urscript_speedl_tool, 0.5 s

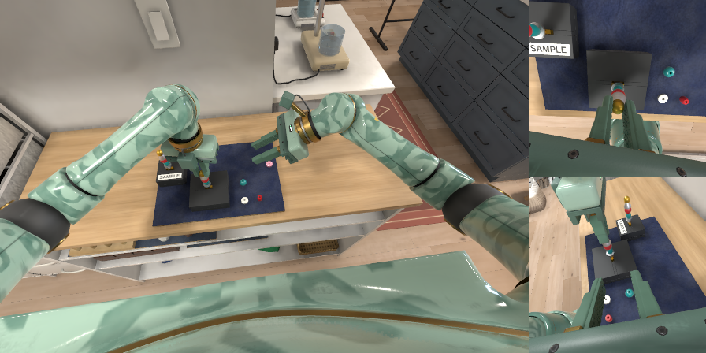R -17 441 336, -82 57 -3, -5 -2 100, 34. L -163 488 308, 0 100 -1, 100 0 -5, 14. Base. Camera 619, 0 86 52, 100 0 0

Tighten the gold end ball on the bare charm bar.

speedl(in_tool([0.000, 0.000, 0.000, 0.00, 0.00, 0.00]), a=5) # right
rq_move(177) # right
speedl(in_tool([0.000, -0.001, 0.001, 0.00, -0.01, 1.99]), a=5) # left
rq_move(255) # left
set_base([0.000, 0.000, 0.000])
